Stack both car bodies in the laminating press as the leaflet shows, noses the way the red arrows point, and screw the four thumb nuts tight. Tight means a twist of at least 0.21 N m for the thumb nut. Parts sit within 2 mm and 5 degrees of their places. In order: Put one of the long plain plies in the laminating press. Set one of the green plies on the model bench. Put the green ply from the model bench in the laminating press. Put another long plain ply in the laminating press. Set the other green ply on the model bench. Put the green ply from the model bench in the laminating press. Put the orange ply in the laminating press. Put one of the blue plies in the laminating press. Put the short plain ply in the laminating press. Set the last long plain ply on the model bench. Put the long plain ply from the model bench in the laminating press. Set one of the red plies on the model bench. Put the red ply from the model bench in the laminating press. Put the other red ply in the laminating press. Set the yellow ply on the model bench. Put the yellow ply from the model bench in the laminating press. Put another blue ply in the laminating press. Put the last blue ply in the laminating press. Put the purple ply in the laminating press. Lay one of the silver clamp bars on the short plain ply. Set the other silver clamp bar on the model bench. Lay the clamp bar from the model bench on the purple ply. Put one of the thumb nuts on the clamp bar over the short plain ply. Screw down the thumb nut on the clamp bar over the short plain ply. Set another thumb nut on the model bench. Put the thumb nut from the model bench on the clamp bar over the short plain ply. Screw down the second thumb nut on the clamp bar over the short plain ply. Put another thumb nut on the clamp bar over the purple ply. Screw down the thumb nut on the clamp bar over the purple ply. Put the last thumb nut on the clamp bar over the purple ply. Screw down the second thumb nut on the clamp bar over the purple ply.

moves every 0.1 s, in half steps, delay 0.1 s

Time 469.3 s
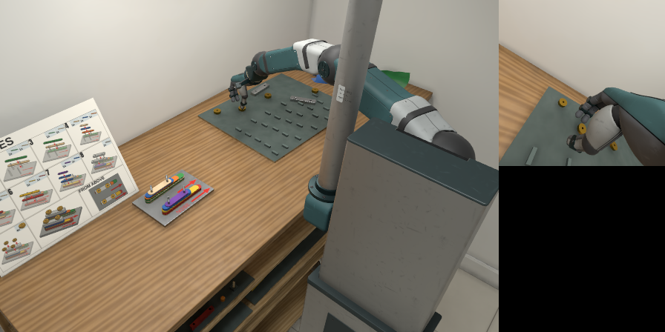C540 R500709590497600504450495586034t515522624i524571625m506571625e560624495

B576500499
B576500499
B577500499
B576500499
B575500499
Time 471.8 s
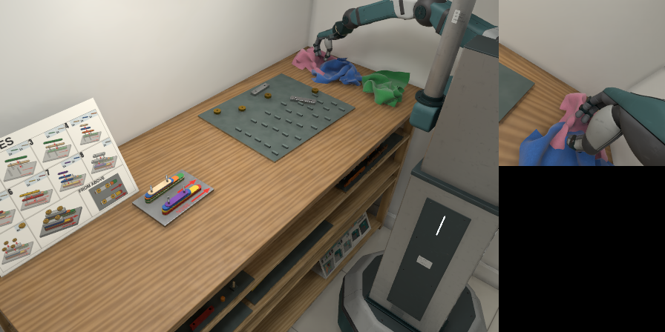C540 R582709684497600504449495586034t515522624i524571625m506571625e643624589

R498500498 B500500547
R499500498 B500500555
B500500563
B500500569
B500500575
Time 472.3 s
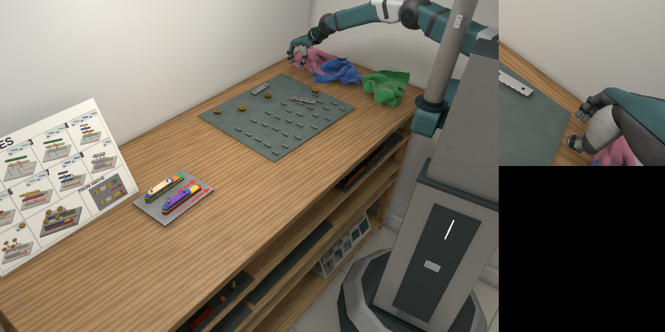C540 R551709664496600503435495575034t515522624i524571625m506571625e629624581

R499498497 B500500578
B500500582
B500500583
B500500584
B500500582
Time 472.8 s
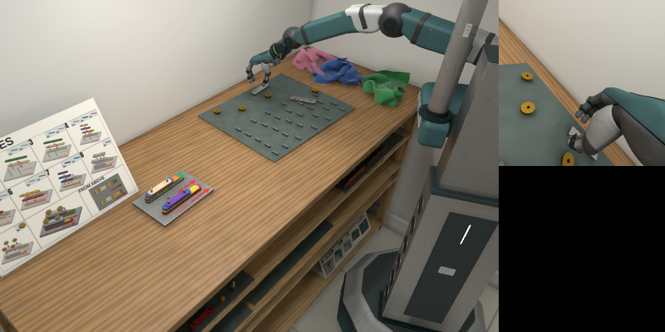C540 R511709621495600502416495554034t515522624i524571625m506571625e609624564

B500500580
B500500575
B500500571
B500500565
B500500557
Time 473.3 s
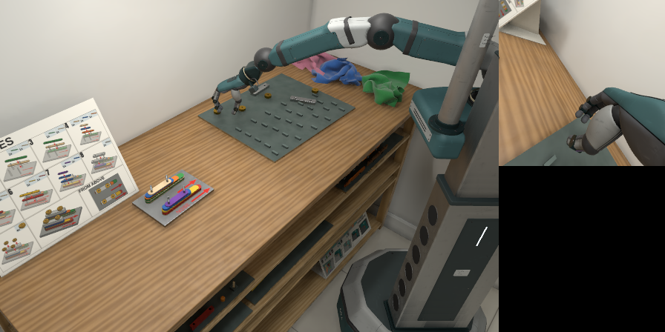C540 R486709569495600501404495528034t515522624i524571625m506571625e595624543

R501500502 B500500549
B500500540
R501500502 B500500531
B500500521
R501500502 B500500510
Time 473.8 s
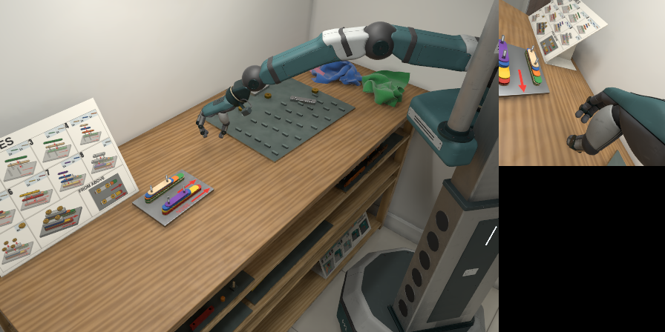C540 R477709535495600500401495510034t515522624i524571625m506571625e590624528

hold
R501500502
hold
R500498500
hold
hold
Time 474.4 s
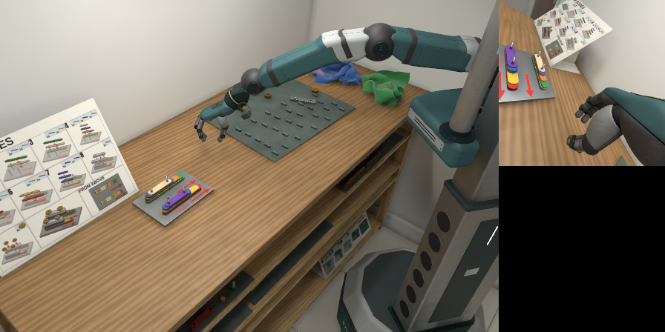C540 R477709533495600500401495509034t515522624i524571625m506571625e590624527

hold
R508500523500504500500
R519500549500506500500
R529500575502510499500
R534498595501512497500
R538500604501514497500
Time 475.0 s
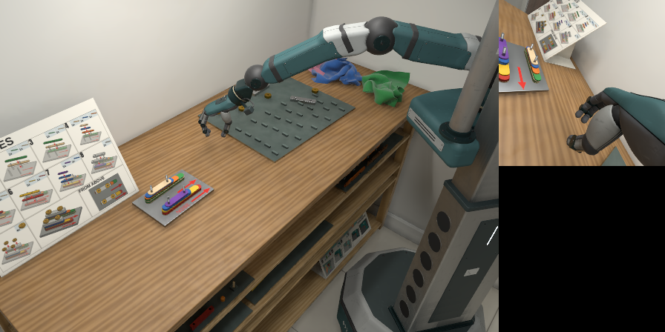C540 R480709542495600501401495514034t515522624i524571625m506571625e591620531

R540500609501516497500
R541500611501516497500
R539500612501516497500
R539500612502516499500
R540500614502516499500
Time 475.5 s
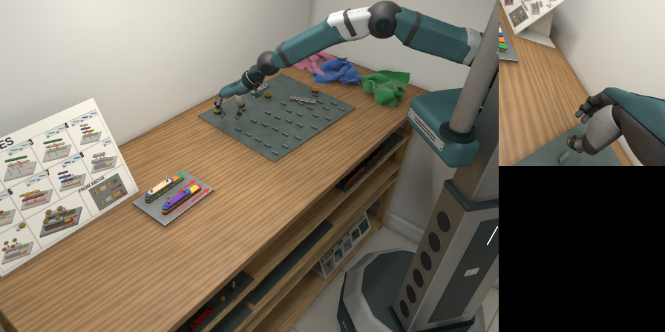C540 R491709570497600502404497527034t515522624i524571625m506571625e595614543

R540498614501516497500
R541500611501516497500
R541502611501516497500
R540500614501516497500
R540500614501516497500
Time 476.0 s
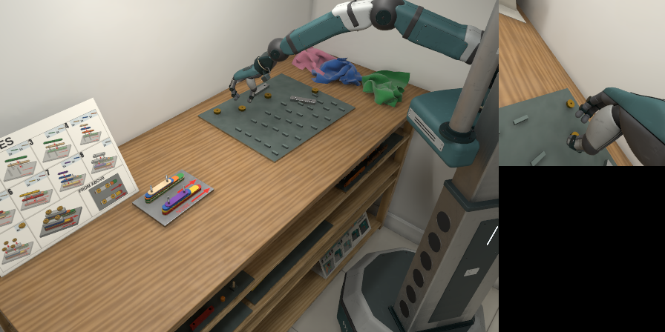C540 R502710598499600503409498541034t515522624i524571625m506571625e600614555

R541500611502516499500
R541500611500516500500
R541500611500516500500
R540500609501514497500
R537500602501514497500
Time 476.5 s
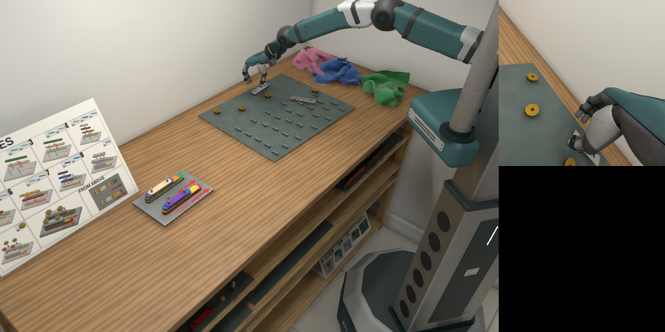C540 R513710627501600503416499554034t515522624i524571625m506571625e605620568

R531500585500512500500
R524500566500508500500
R515500537502504499500
R507500514
hold
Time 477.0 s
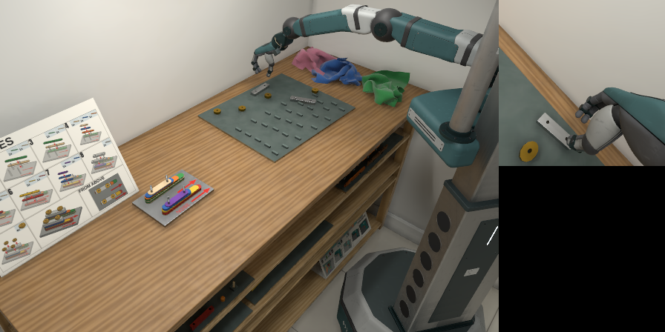C540 R521710646502600503421500561034t515522624i524571625m506571625e609631575

hold
hold
hold
R517500512500504500500
R536500529500506500500
R554498545500510500500
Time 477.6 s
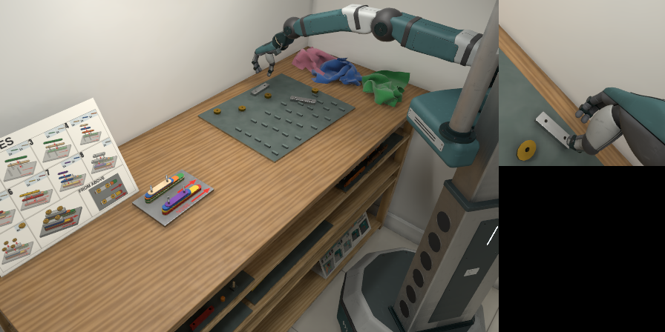C540 R522710647502600503421500562034t515522624i524571625m506571625e610630576

R566498555500512500500
R575500564500514500500
R581500568500514500500
R583498569499514498500
R582498570502514499500
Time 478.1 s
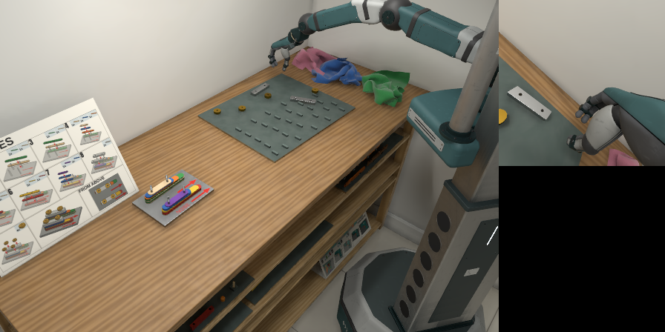C540 R541710663502600503430500571034t515522624i524571625m506571625e619623584

R582500572502514499500
R582500572500514500500
R584498571499514498500
R584498571500514500500
R583500569500514500500
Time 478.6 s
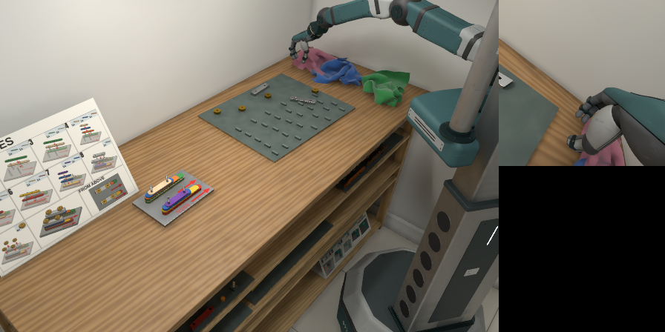C540 R563709681504600503440500580034t515522624i524571625m506571625e628624591

R582500570500514500500
R581500568500514500500
R575500562502512499500
R561498551502510499500
R546498540500508500500
